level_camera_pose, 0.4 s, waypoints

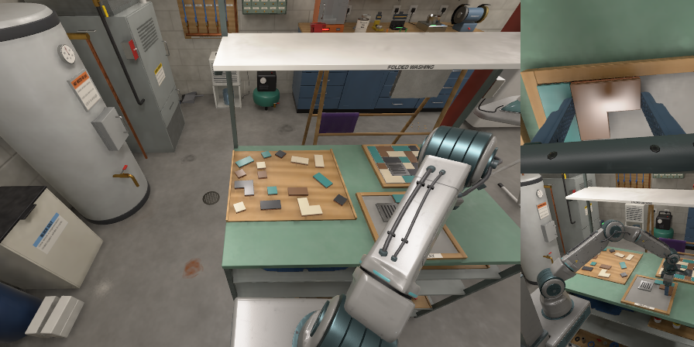R 617 686 476, 0 100 1, 3 1 -100, 78. Base. Camera 717, 0 72 69, 100 0 0
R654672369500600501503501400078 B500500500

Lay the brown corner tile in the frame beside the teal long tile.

R654671369500600501502501400068
